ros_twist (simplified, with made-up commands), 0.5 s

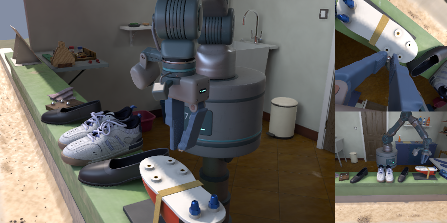R 558 230 186, -1 -1 -100, -14 -99 2, 12. Base. Camera 1060 598 470, -74 -59 -33, -62 79 -1

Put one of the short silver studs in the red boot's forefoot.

twist: {linear: {x: 0.008, y: 0.022, z: -0.004}, angular: {x: 0.00, y: -0.01, z: 0.09}}
gripper: {position: 0.009}
cmd_vel: {linear: {x: 0.000, y: 0.000}, angular: {z: 0.000}}
